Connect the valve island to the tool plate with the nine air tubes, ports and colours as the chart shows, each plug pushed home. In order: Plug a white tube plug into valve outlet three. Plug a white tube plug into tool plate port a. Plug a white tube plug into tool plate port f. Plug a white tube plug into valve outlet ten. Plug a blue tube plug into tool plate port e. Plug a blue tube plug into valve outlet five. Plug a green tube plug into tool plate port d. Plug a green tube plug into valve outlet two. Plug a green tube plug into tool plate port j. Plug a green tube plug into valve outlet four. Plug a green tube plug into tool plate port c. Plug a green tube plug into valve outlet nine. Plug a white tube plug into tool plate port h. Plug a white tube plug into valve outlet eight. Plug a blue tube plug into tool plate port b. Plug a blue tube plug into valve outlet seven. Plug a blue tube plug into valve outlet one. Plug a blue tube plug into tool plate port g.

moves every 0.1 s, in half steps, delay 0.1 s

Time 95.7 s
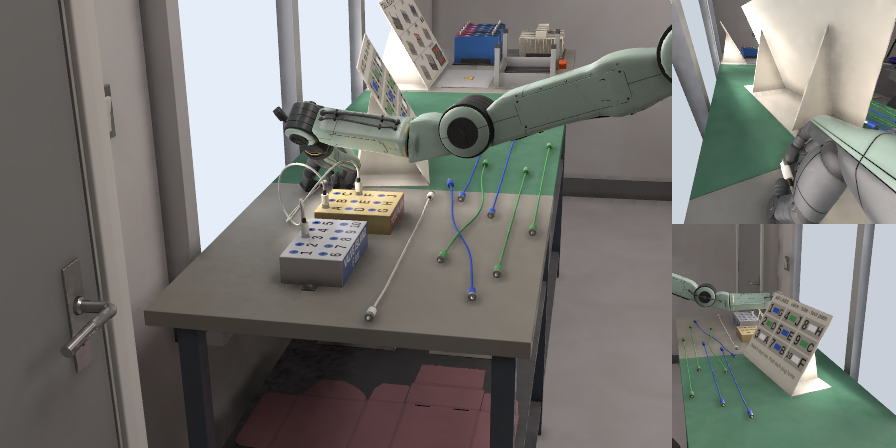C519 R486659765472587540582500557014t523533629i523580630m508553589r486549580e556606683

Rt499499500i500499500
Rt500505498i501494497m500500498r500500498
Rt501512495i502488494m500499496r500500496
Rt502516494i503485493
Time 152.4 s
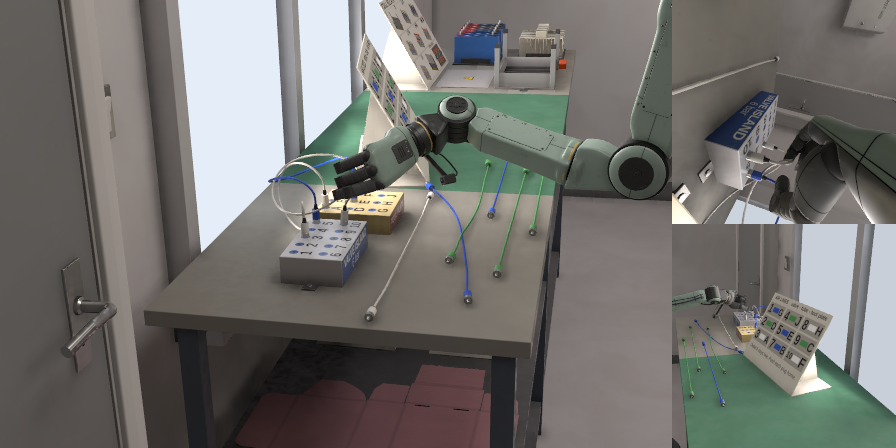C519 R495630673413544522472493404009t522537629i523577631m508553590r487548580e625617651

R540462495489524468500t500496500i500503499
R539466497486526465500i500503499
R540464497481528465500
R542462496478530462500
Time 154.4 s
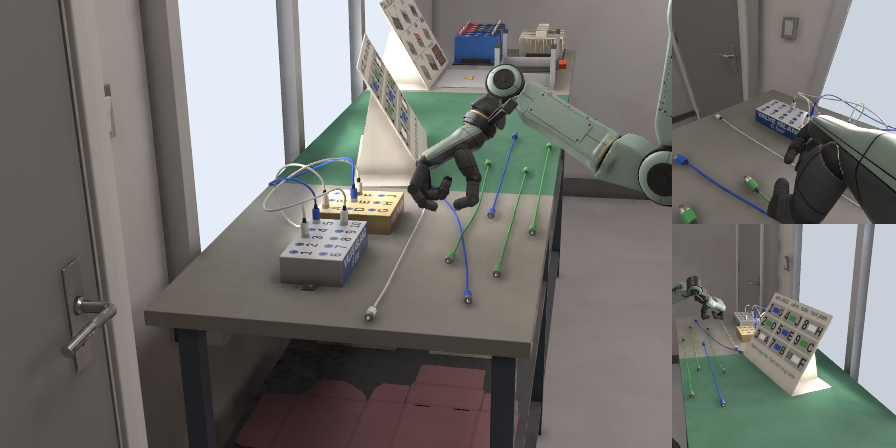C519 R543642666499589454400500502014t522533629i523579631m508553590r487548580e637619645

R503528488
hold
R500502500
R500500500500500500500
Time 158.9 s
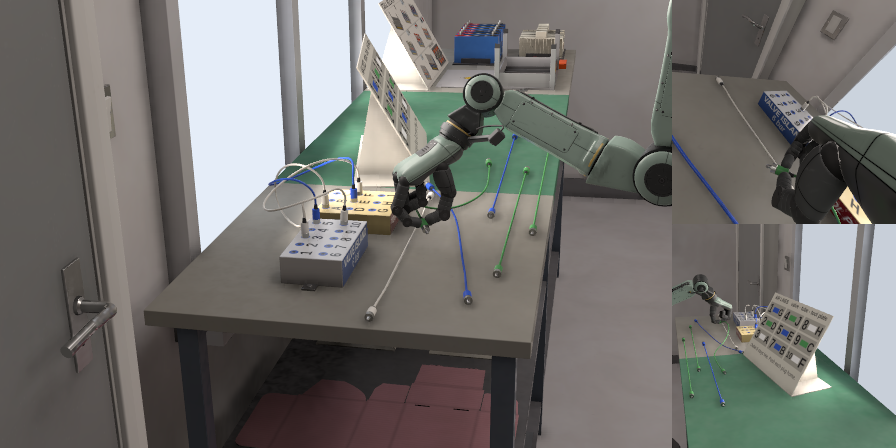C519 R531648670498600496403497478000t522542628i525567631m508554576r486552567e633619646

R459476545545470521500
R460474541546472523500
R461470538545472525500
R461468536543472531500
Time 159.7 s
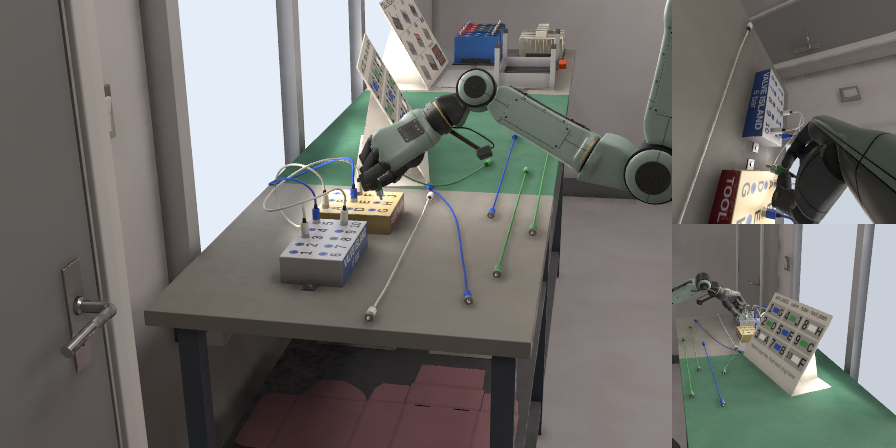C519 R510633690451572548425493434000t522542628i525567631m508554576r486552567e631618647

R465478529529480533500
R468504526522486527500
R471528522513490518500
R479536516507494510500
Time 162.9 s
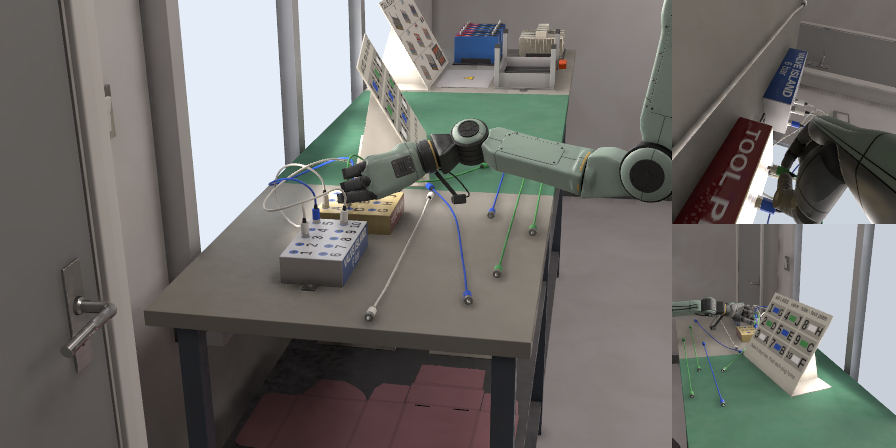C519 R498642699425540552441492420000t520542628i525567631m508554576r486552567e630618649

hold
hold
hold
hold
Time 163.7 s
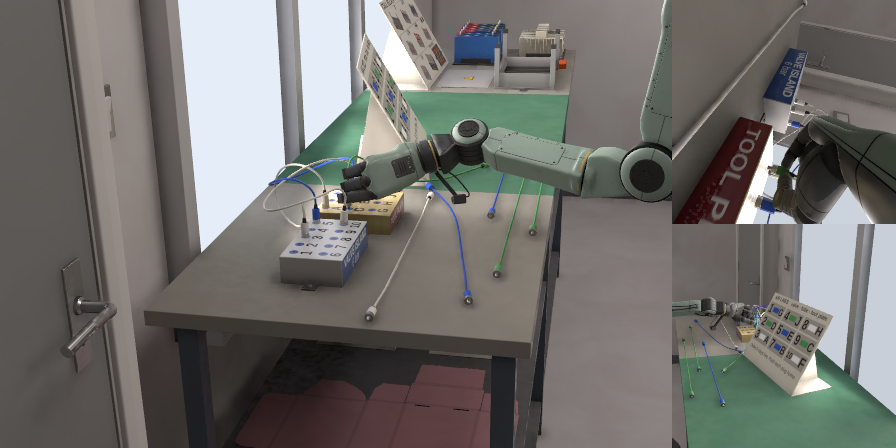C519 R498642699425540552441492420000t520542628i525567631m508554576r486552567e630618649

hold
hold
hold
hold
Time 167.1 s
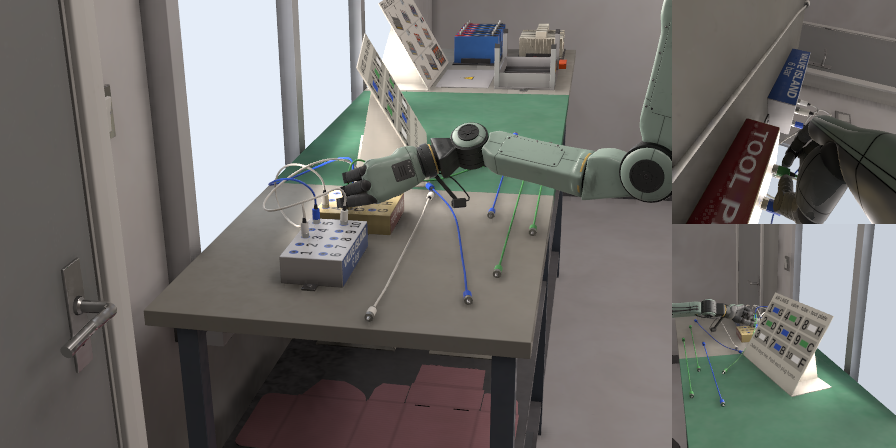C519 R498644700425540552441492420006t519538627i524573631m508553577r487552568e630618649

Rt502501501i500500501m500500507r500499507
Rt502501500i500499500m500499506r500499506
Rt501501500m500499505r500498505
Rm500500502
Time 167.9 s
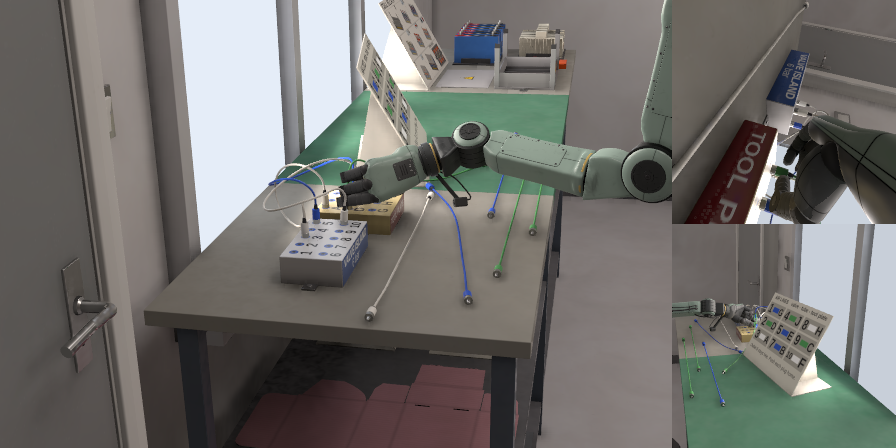C519 R499643699425541552441492420008t522537628i523576631m508552589r487548579e631618648

R545456483499508498500
R554470503494518492500
R561490531488530488500t500497500i500502500
R564506552484540485500t500496500i499503500
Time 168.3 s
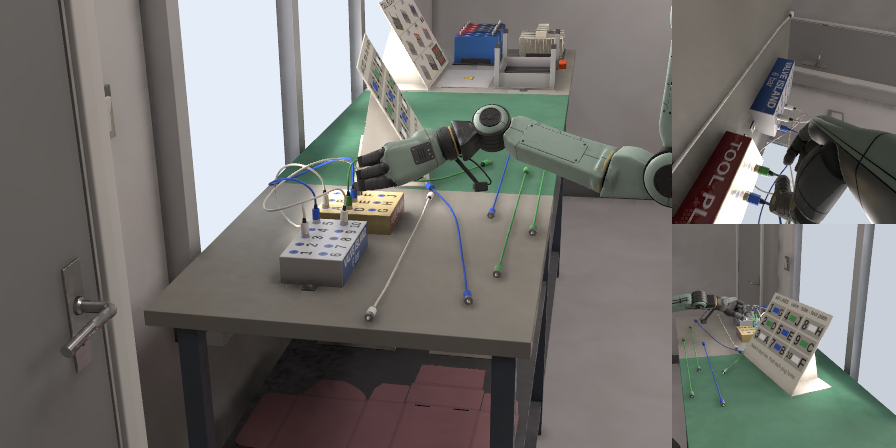C519 R509635697430544556435493425008t522537628i523576631m508552589r487548579e639619643

R565514563483548483500
R564516565482550484500i500502500
R564516565480552485500
R566518566478554486500
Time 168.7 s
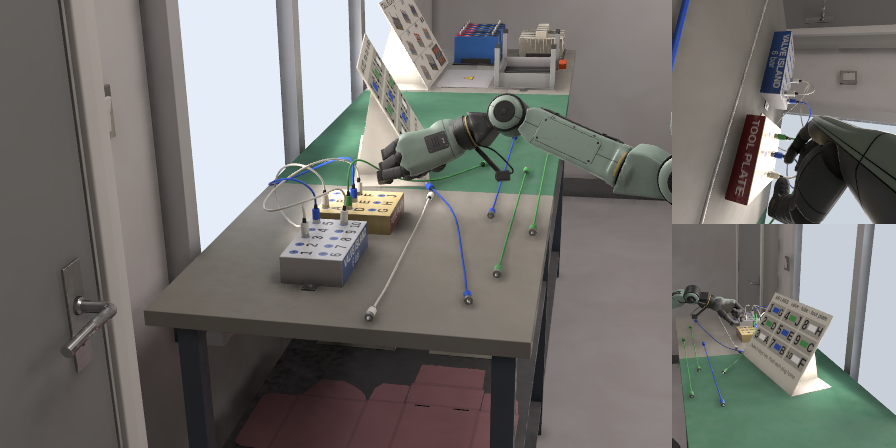C519 R525638710457559568413493451013t522533628i523579631m508552589r487548579e643619640

R564516567475556489500
R563518568474558492500
R560518567475558494500
R558518563474558497500
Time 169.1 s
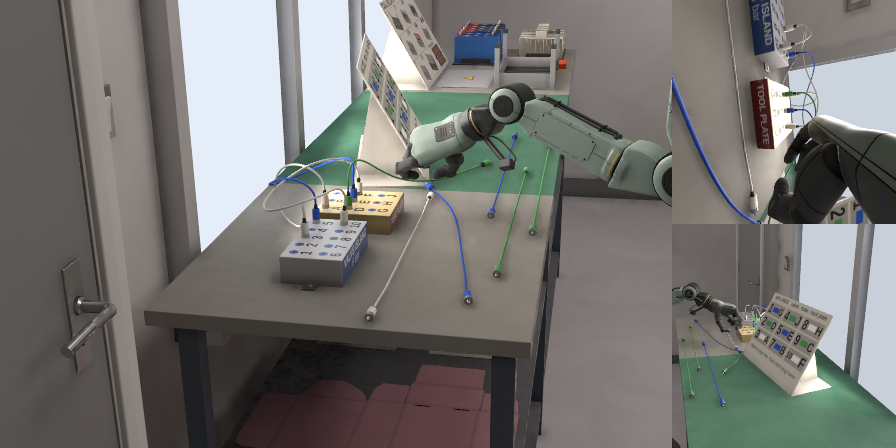C519 R540643725491574566400495492014t522533628i523580631m508552590r487548579e641619642

R553518561473556499500
R549518559475556503500
R543518555477558507500
R537518551476558509500
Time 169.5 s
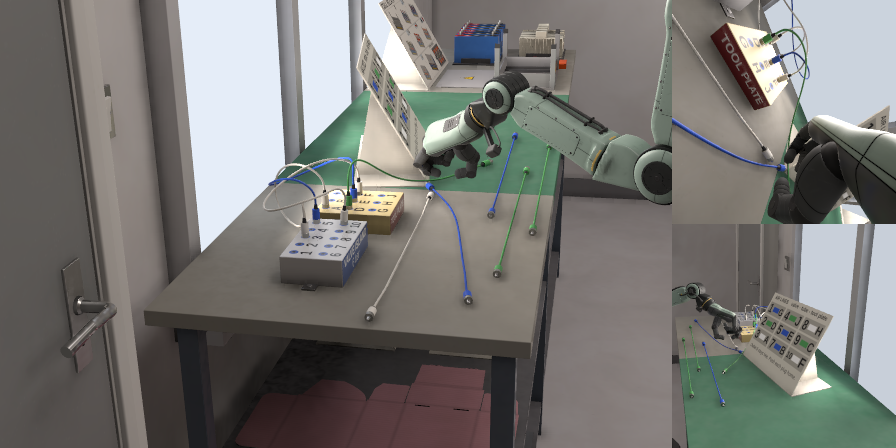C519 R554647738516586548406498535014t522533628i523580631m508552590r487548579e635619647

R533516547478558510500
R528512542482558513500
R524508537483558517500
R522504534485558516500
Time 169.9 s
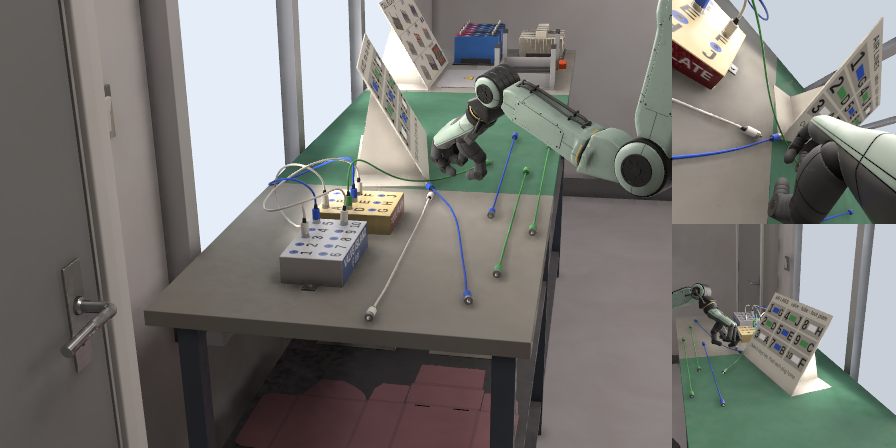C519 R562651747523595523431500572014t522533628i523580631m508552590r487548579e629618655

R522502532488558517500
R520500528492558517500
R519498526495558518500
R516494525498558519500
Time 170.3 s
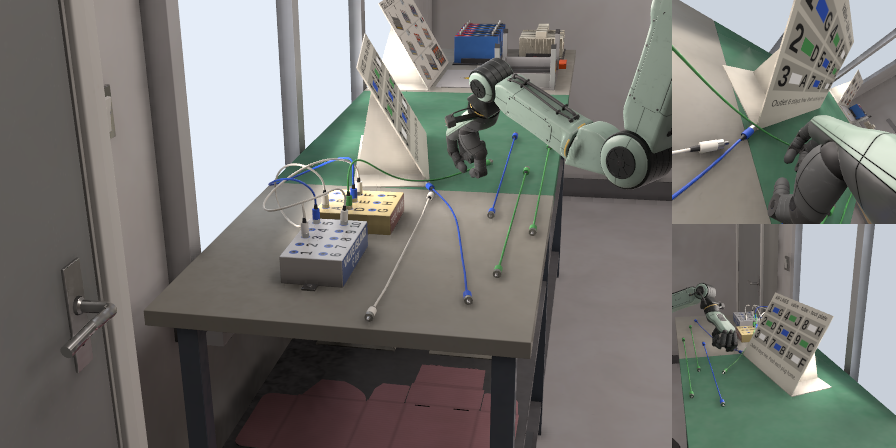C519 R566652754516599504470501595014t522533628i523580631m508552590r487548579e625616661

R515494524498558519500
R514494525502558519500
R513494523504558518500
R514492520506558517500
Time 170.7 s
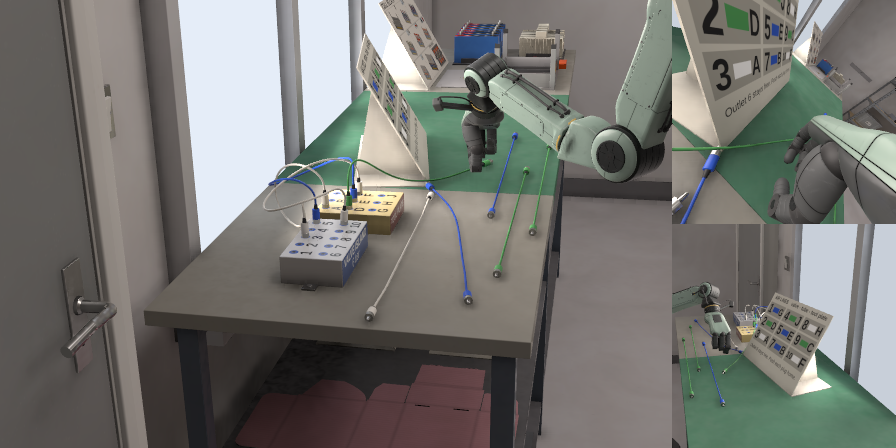C519 R569651759500600499515501599014t522533628i523580631m508552590r487548579e622615665

R512490521509558515500
R511492519511558515500
R509490520511558515500
R509490520512558512500
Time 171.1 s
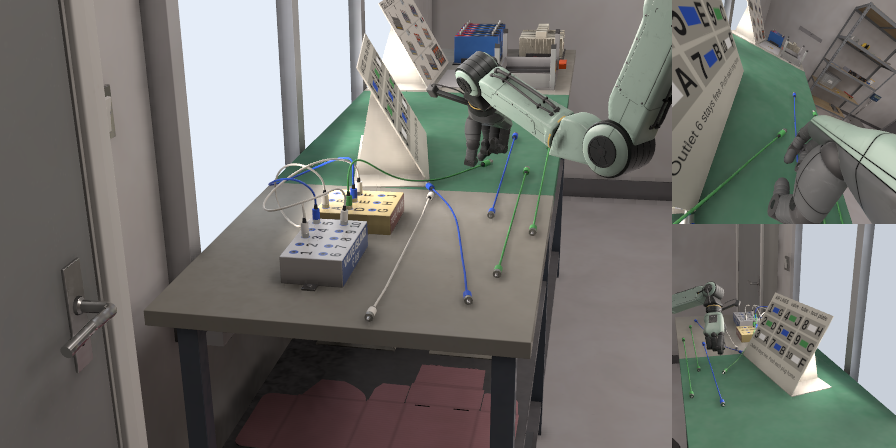C519 R571649764488599508557501582014t522533628i523580631m508552590r487548579e619613668

R508488518514558511500
R508488518516560510500
R507488519517560508500
R507488519518558505500
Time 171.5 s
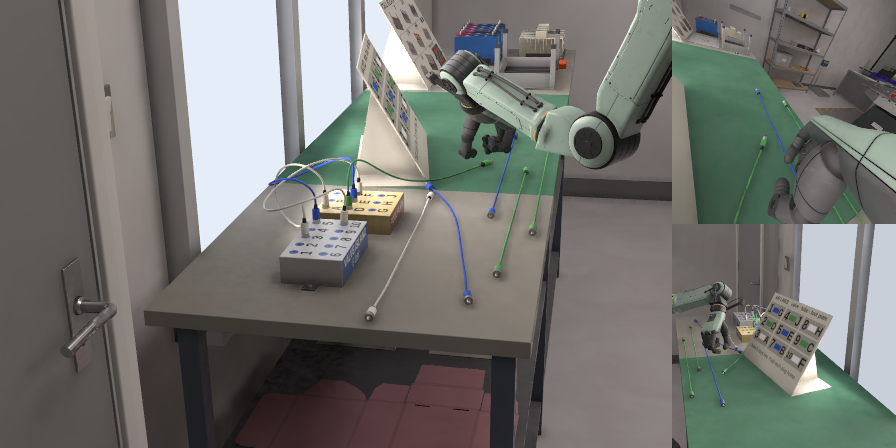C519 R573646769485596525587501549014t522533628i523580631m508552590r487548579e613610673

R507488519519558502500
R507492519518556500500
R506498522515552500500
R507510523513540499500
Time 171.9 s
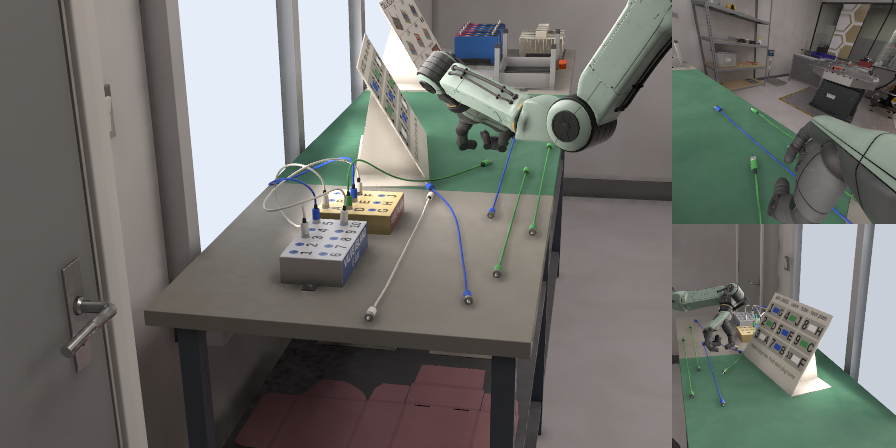C519 R575644774498591542600500506014t522533628i523580631m508552590r487548579e604604681

R506520522508526498500
R503520516504512500500
R501508506
hold
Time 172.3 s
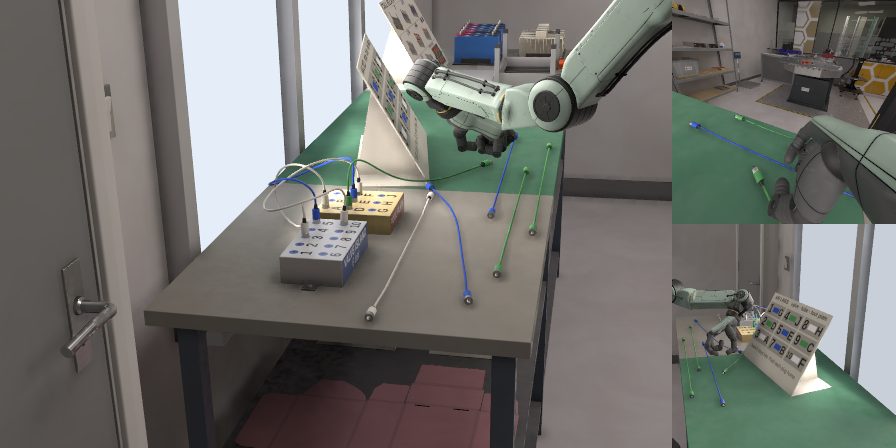C519 R577647779509587548599499484014t522533628i523580631m508552590r487548579e598597689

hold
R500500500
R502508508
R506516522498502501500
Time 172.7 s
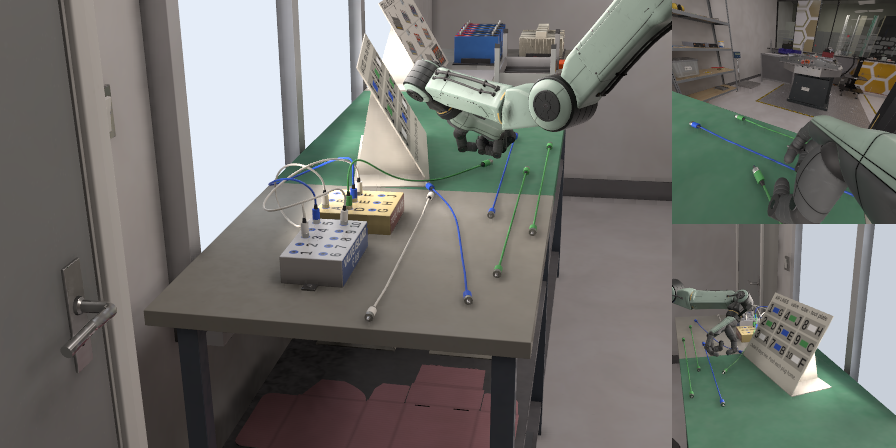C519 R577647779508587548599499484014t522533628i523580631m508552590r487548579e598597689

R509524533
R509528538
R508530532501500502500
R507528523
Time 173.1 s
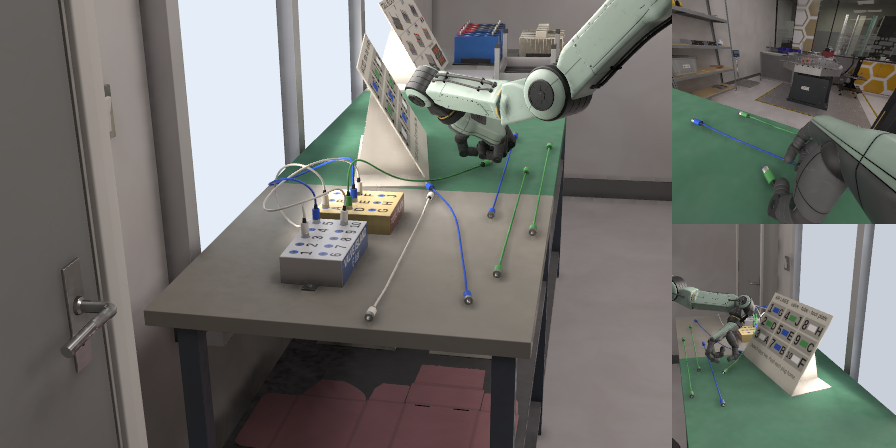C519 R579652786509588547599499483014t522533628i523580631m508552590r487548579e597593695

R505524515
R502518510
R501516506
R500514504
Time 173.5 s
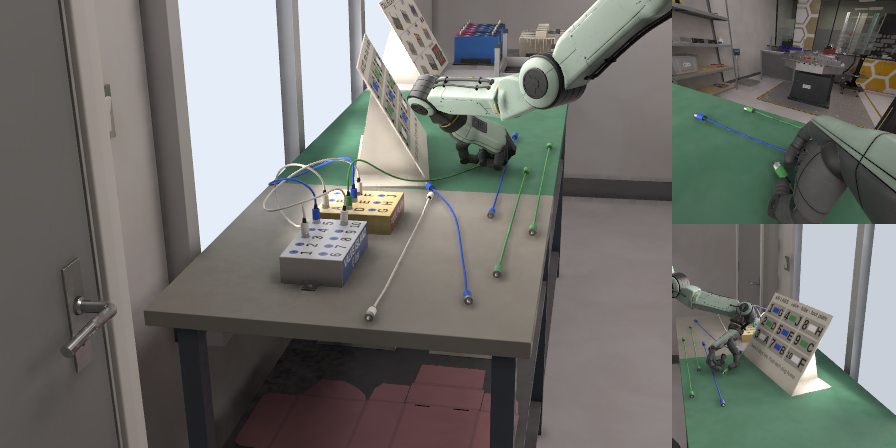C519 R579658790508587548599500483014t522533628i523580631m508552590r487548579e596589699

R501508502
R500504500
hold
hold
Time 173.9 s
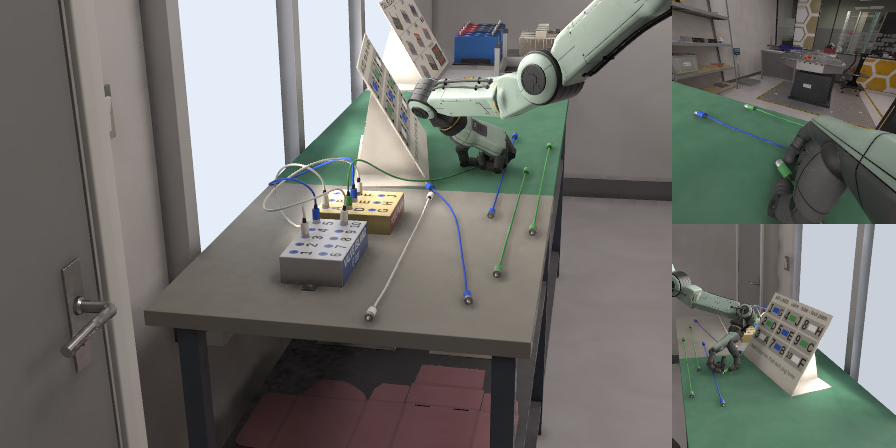C519 R580660791508587548599500483013t522533628i523580630m508552590r487548579e595588700

Rt500503500i500497500
Rt500504500i500495500
hold
Rt500503501i501495501
Ri500496501
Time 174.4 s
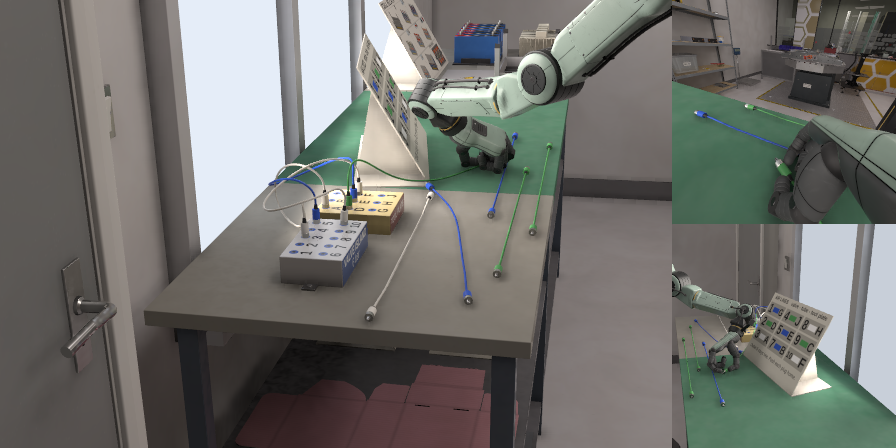C519 R580660791508587548599500483008t523536628i524576630m508552589r487548579e595588700

Ri500495500
Rt499497500i500495500
Rt500504498i501495497m500500499r500500499
Rt501511495i502490494m500500496r500500497
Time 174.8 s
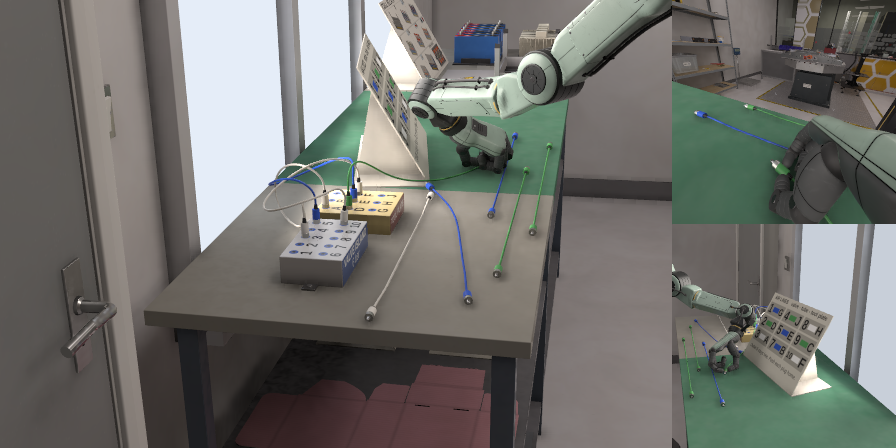C519 R580660791508587548599500483005t523538629i524571631m508552589r487548579e595588700

Rt502517492i503487491r500500496
R500496500t501512495i502490495m500500496
R500488500t501508498i501492497m500500496r500500497
R500478500t501504499i501495498m500500496r500500497
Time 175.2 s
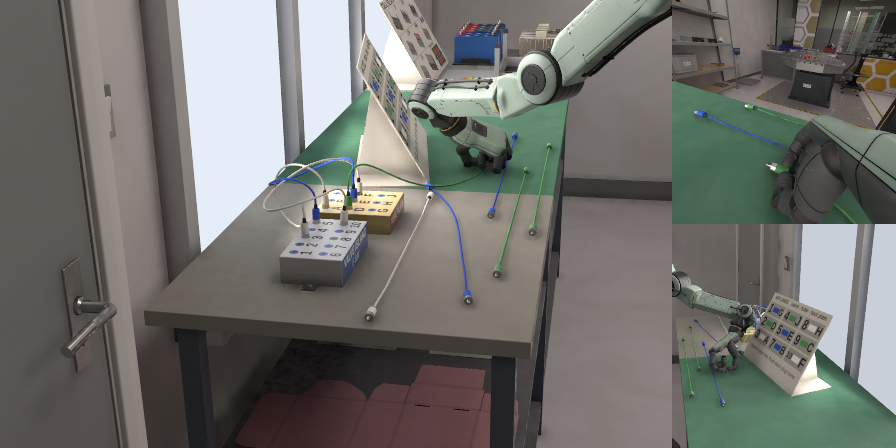C519 R580660791508588548599500483000t522542626i525568629m508552585r487548575e595588700

R500468500m500500496r500500497
R500470500500502500500m500500496r500501497
Rt501507498i500493497m500500496r500501497
R500498500m500500497r500501497
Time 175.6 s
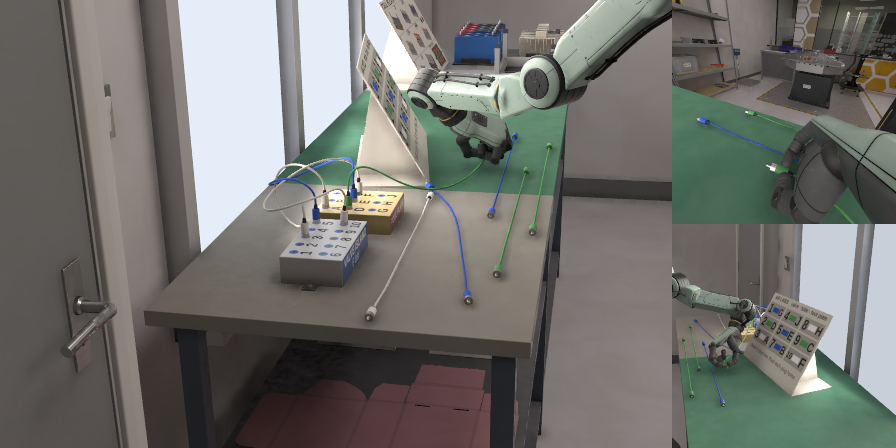C519 R580654791508588548598501483000t522541627i525568630m508552580r487548572e596589698

Ri501493497m500501497
Rr500501498
Rm500501499r500502499
R494494492498494501500
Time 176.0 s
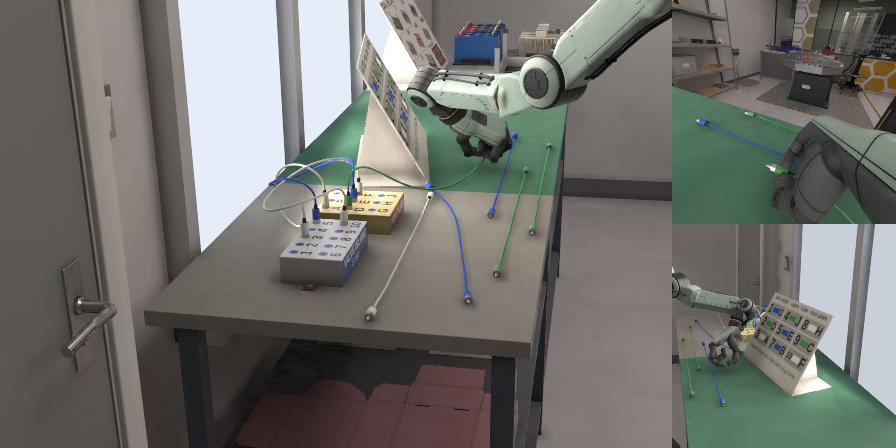C519 R580654791508588548598500482000t522541628i525568630m508553576r487550569e596589699

R484486481496484500500
R472476469496474500500t502508497i501492496r500501499
R465470459494468501500
R461466454493464499500t503510496i502490495
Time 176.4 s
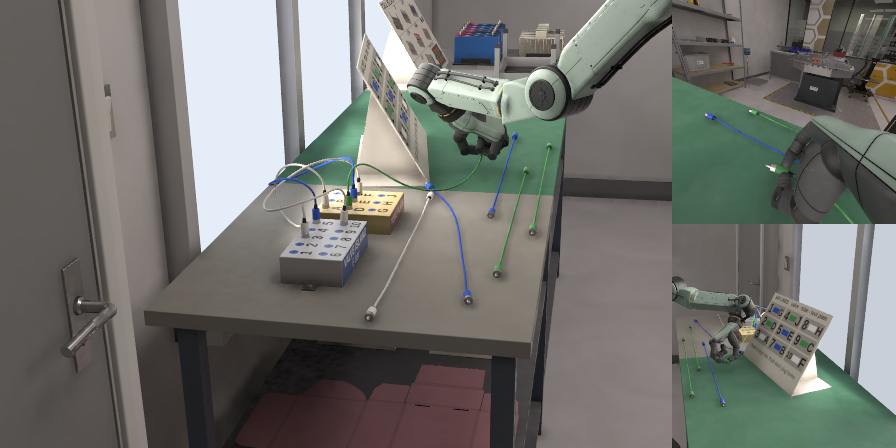C519 R576651787502589546600500494000t522542628i525568630m508554576r487552568e598595692

R453460451490458498500t503512495i503488494
R443454445488450497500t503513494i503487493
R438448438488444497500t503515493i502485491
R433444436487442495500t503516492i500484490
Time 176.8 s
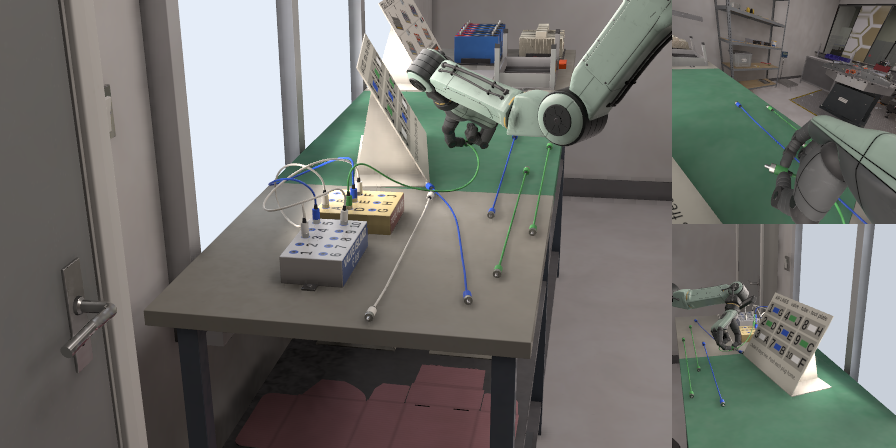C519 R565642775490592537596500526000t523542628i528568631m508554576r487552567e602603681

R428442436488440493500t503517491i500483489
R426442440487440491500i501483490
R425442444486440489500
R424440447487440486500
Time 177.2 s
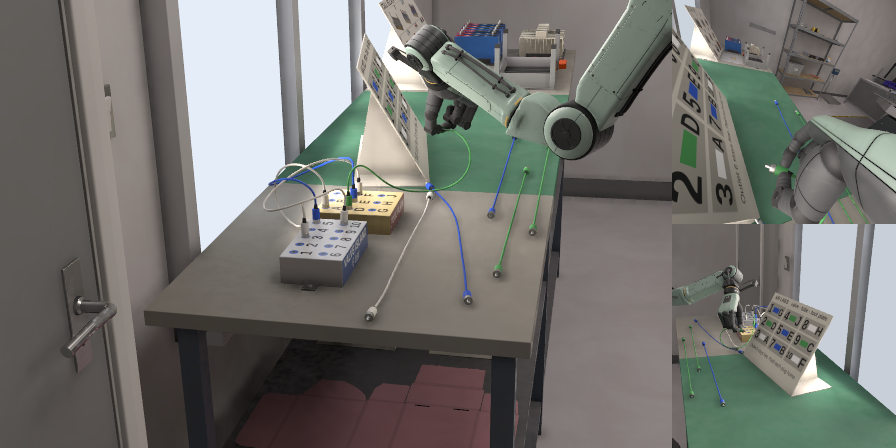C519 R549629760482596521575499566000t522542628i526567631m508554576r487552567e602606673

R423440448489440485500
R422440450491440485500t504516493i502485491
R421440453492442484500t504517492i502484490
R420438456494442483500i503483490
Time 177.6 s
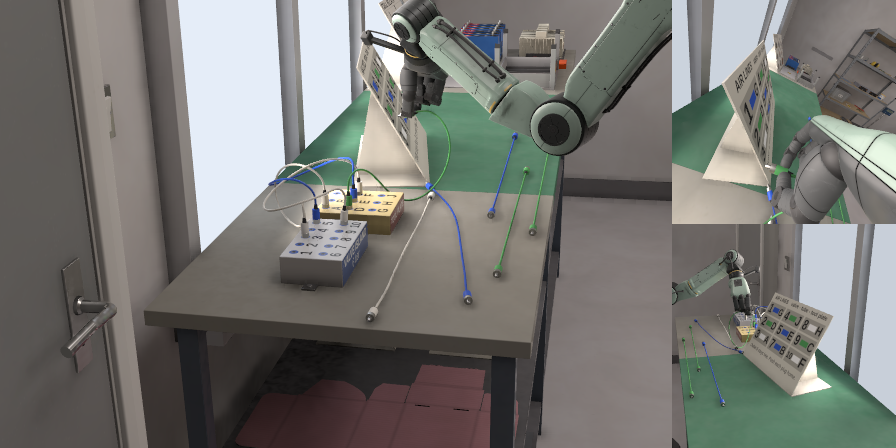C519 R532616747488599506537499593000t522542628i525567631m508554576r487552567e595603673

R419438458498440481500t504515493i503485491
R418438461499442478500t504517491i503483489
R417440459501442478500t503515492i503485491
R418444457503442479500t503516492i503484491
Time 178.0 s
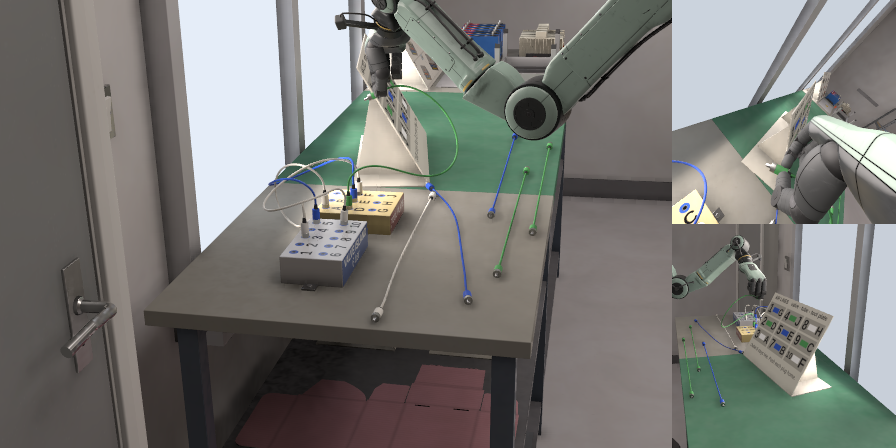C519 R515602737502600501492499600000t523542628i524567631m508554576r487552567e582595673

R419452454506444480500t504517491i503483489
R421458449509444481500
R422466442513444481500
R425474434516444482500
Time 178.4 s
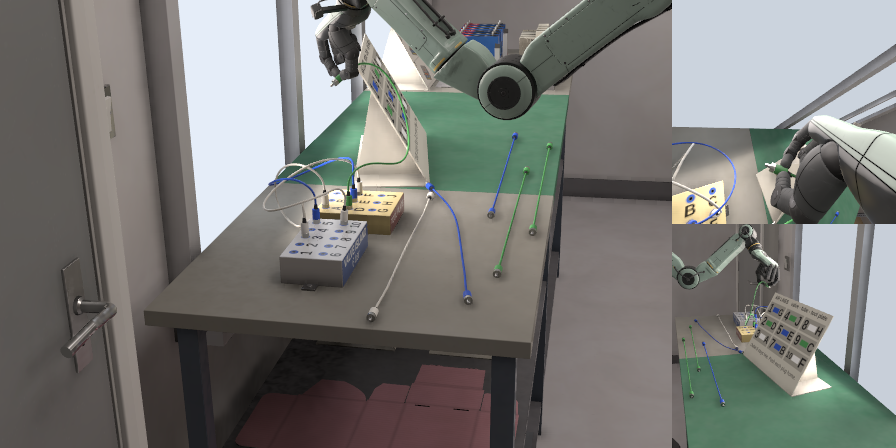C519 R498591727518598510450500587000t523542628i525567631m508554576r487552567e570585671

R426484426519444480500
R430494420523446483500
R433508412524446485500
R437520403526448485500
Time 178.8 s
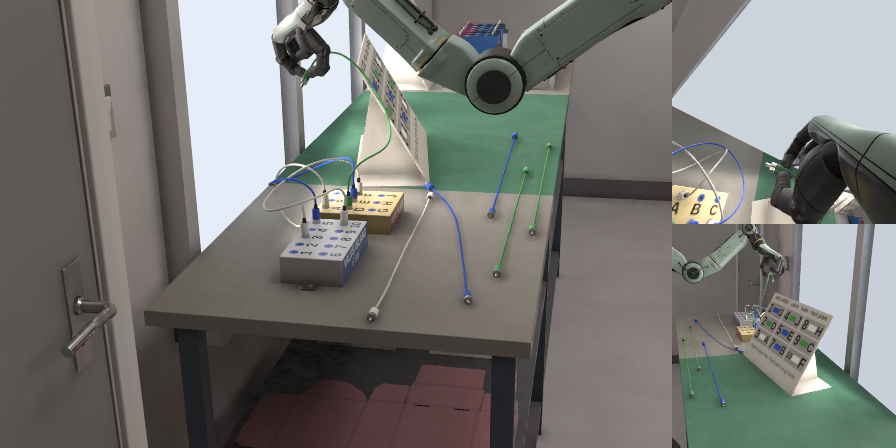C519 R481587712523591534418500558000t523542628i525567631m508554576r487552567e564581661

R445532397530448488500
R455542393533448491500
R466544394533448496500
R479544399530448499500
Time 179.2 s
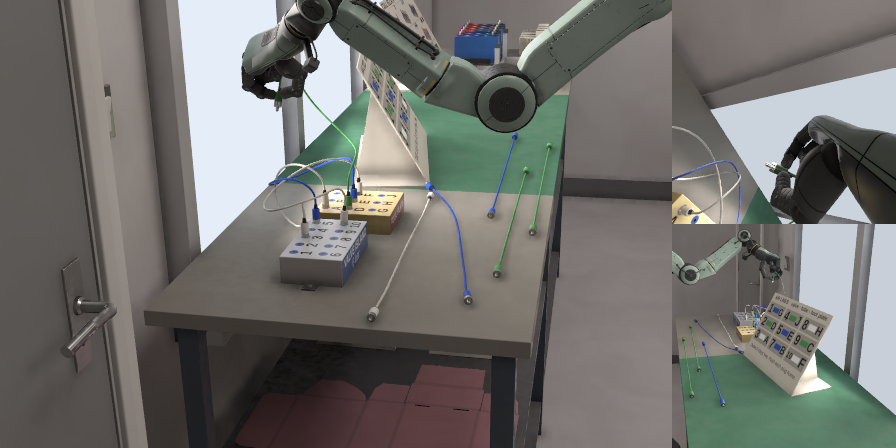C519 R468592690513578562402500520000t523542628i525567631m508554576r487552567e566586647

R494544408529446502500
R507544415529444504500
R518544421526444508500
R532542426522444510500
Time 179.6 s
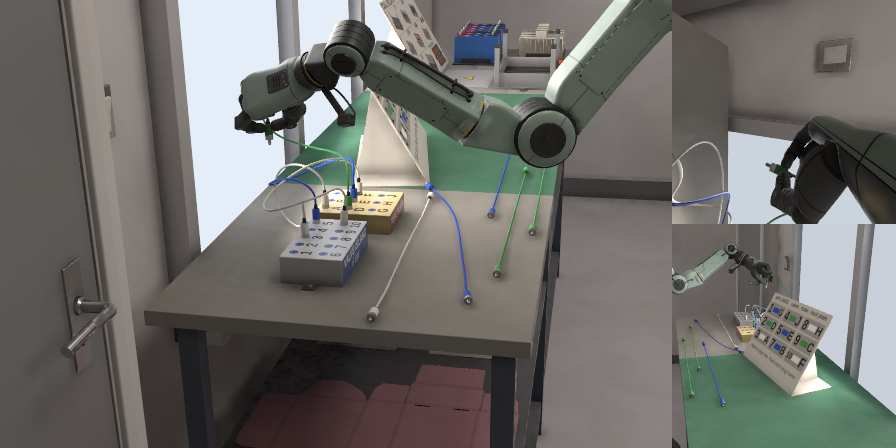C519 R465601669483561578402500479000t523542628i525567631m508554576r487552567e581600639

R542540434520444510500
R547536445516448510500
R542546458511458510500
R532566474508470507500
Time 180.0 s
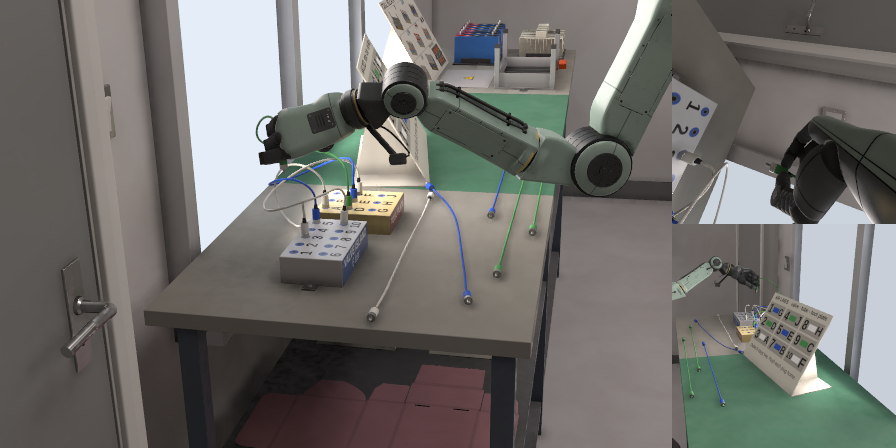C519 R471609654447546572420500440000t523542628i525567631m508554576r487552567e603612639

R520582486504482505500
R506582495
R502570499t503513494i502487492m500501499
R503554501t503514494i502486492
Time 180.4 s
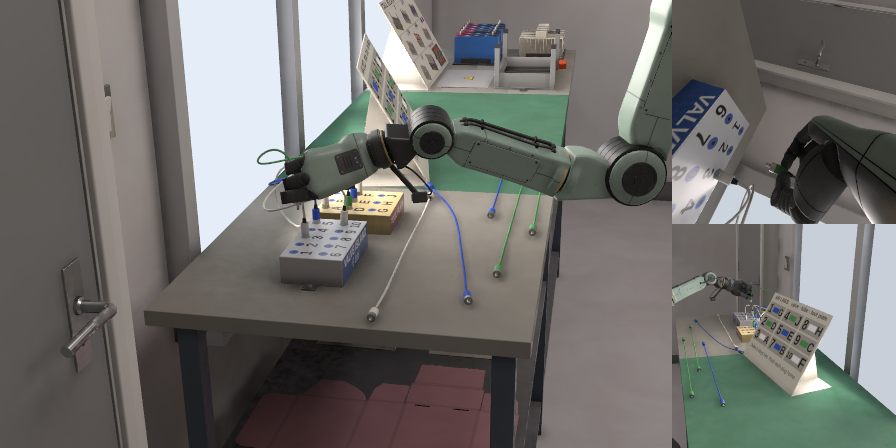C519 R475625649435540564430500429000t523542628i525567631m508554576r487552567e616616640

R503534501t503513494i503487492
R501514502t503509497i502491495
R500502500t503508497i501492495
Rt502508497i500491495
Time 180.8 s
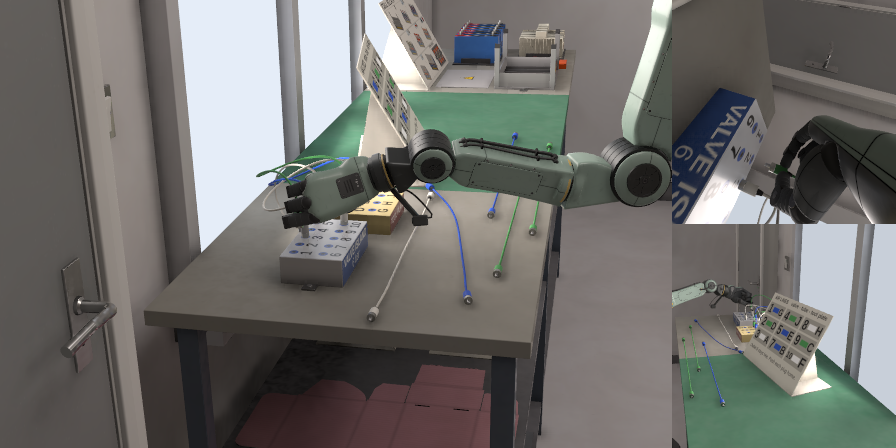C519 R476633649435540564429500429000t524542629i526567631m508555575r487552567e618617641

R500500500i501492495
hold
hold
hold
R500510500502500504500
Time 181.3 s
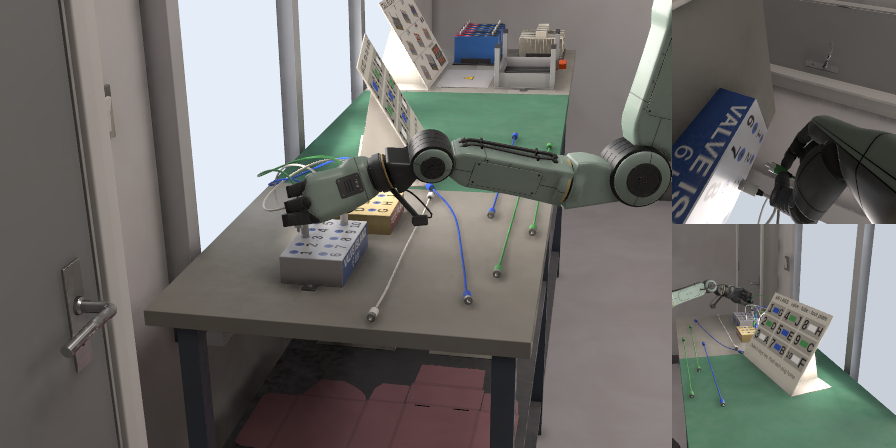C519 R476633649435541564429500429000t524542629i525567631m508555575r487552567e618617641

R502520499506500508500
R502520499t502509496i502491495m500499501
R501516497502498504500t502508497i501492495
R499512498
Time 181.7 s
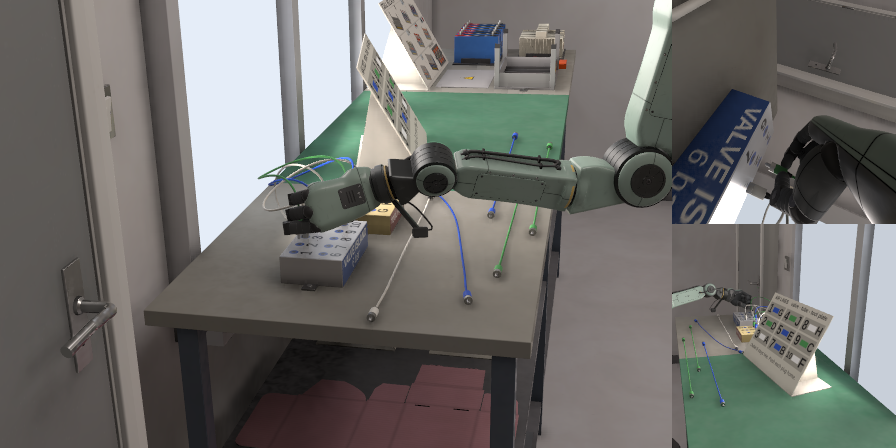C519 R476636649434536565430499429000t524542629i525567631m508554575r487552567e619617640

R500512500
R500512500
R500512500
hold
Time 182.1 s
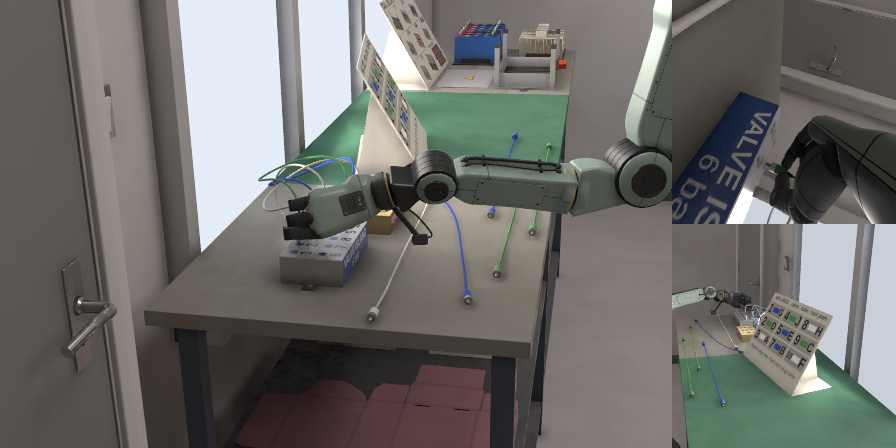C519 R476639649433536565430498429000t524542629i524567631m508554576r487552567e620617641

Rt502510496i502490494
R501506502502500499500t502511495i502488493
Rt503513494i503487492
Rt503515493i503486491
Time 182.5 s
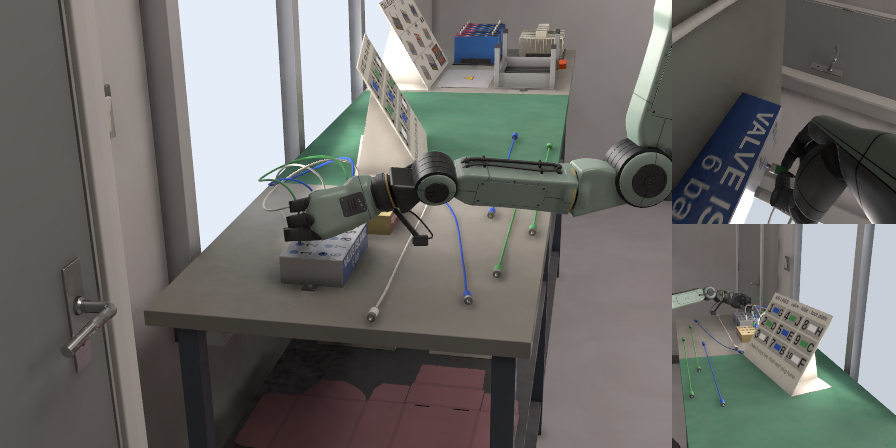C519 R476639649433535565430499429000t523542628i524567631m508554576r487552567e620617641

Rt503516492i503484490
R500504500t503517492i502482489
hold
hold
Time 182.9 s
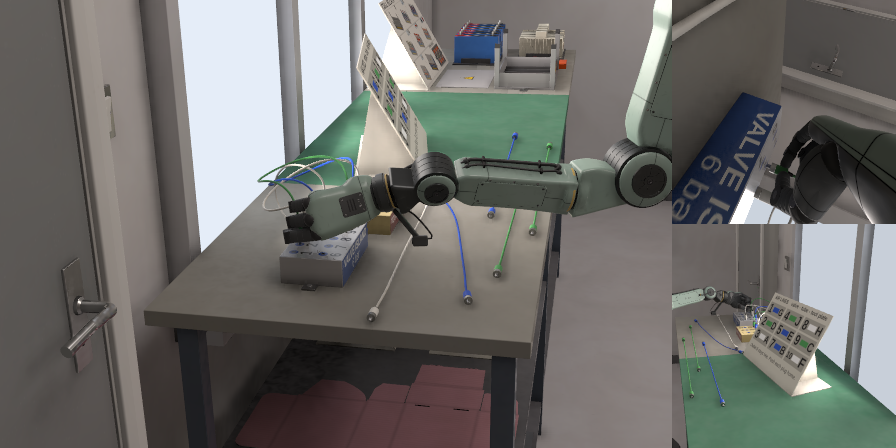C519 R476639649433535565430499429000t523542629i525567631m508554576r487552567e620617641

hold
hold
R500508500
R501516502
